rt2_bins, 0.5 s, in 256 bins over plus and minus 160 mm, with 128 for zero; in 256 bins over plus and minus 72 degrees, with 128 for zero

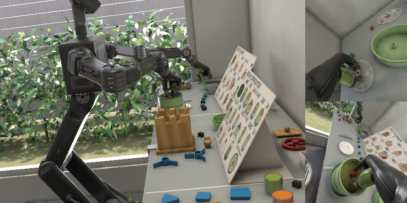R 412 -123 123, 0 0 -100, 50 87 0, 10, tips 16 28 125, 16 62 126, 7 45 62, -10 43 56, -22 42 51. L 606 566 17, 0 -1 -100, -98 -18 0, 22, tips 15 -27 124, 24 -65 126, 6 -64 125, -10 -40 66, -21 -39 59. Base. Camera 487 -1898 583, -9 96 -26, 99 6 -13

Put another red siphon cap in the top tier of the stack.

0 128 128 144 128 128 128 210 127 127 128 128 132 127 128 127 135 128 126 134 128 127 131 128 128 128 128 128 128 255 128 126 128 128 133 128 128 133 128 128 128 128 128 128 128 128 128 128
